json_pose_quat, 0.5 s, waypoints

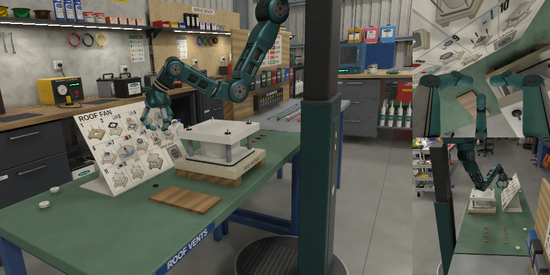R 393 366 970, 0 -1 -100, -88 -48 1, 34, tips 0 -25 137, 22 13 137, -22 13 137. Base. Camera -349 1247 1233, 51 -82 -26, -86 -51 -6
{"arm": {"position": [0.393, 0.366, 0.970], "rotation": [0.005, 0.859, -0.512, 0.003], "gripper": 0.034, "thumb": [0.000, -0.025, 0.137], "index": [0.022, 0.013, 0.137], "middle": [-0.022, 0.013, 0.137]}, "base": [0.000, 0.000, 0.000]}

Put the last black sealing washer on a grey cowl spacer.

{"arm": {"position": [0.315, 0.477, 0.896], "rotation": [0.000, 0.934, -0.357, 0.000], "middle": [-0.021, 0.012, 0.137]}}
